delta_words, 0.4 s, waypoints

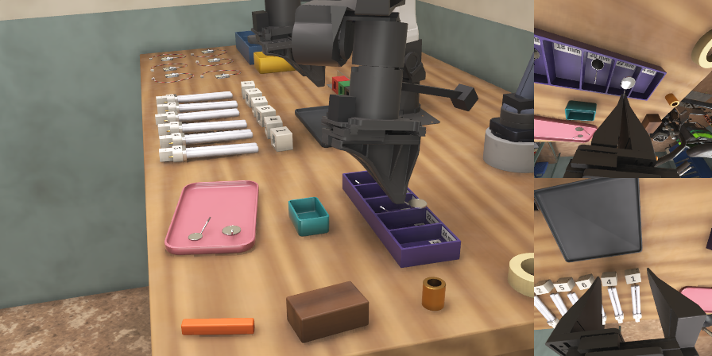R 64 251 998, 3 100 0, 25 0 -97, 75. L 139 310 643, -11 97 -20, 30 -16 -94, 1. Camera 368, -2 40 92, 100 5 0

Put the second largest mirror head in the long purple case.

R right 0 tipaway 0 L down 4 tipaway 0 close 1
